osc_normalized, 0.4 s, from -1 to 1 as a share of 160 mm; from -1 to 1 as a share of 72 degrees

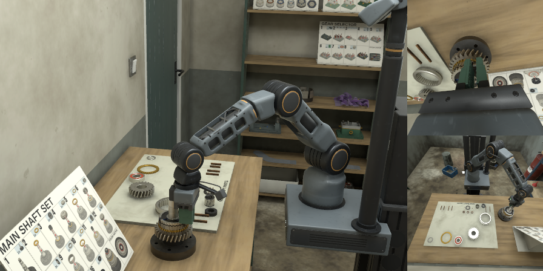R 473 343 120, 0 0 -100, 4 100 0, 9. Base. Camera 269 1510 793, 13 -93 -34, -99 -15 2

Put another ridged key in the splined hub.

[0.011, -0.022, -0.005, -0.001, 0.000, -0.110, 1.00, 0.000, 0.000, 0.000]
